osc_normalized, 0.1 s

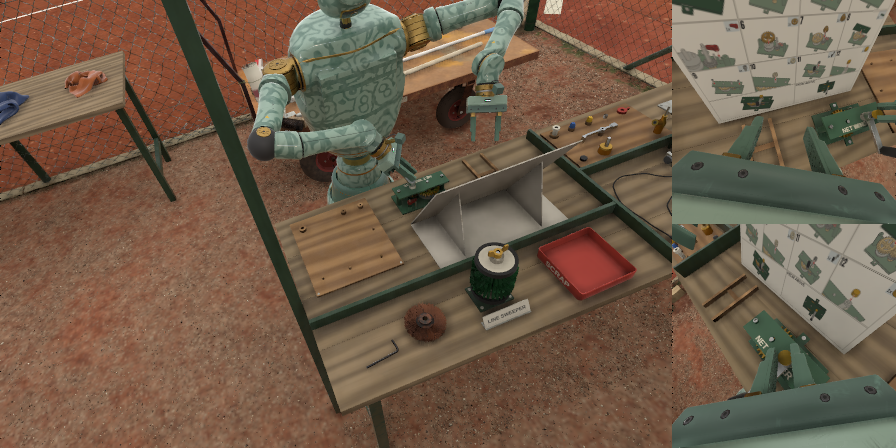R 456 10 106, 37 56 -74, 83 -55 0, 19. L 487 246 167, 52 -32 -79, -51 -86 1, 57. Base. Camera 1354 -483 1025, -66 16 -73, 39 91 -15

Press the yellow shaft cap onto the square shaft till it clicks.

[-0.003, -0.002, -0.010, 0.000, 0.000, 0.000, 0.83, 0.000, 0.000, 0.000, 0.000, 0.000, 0.000, -0.04, 0.000, 0.000, 0.000]
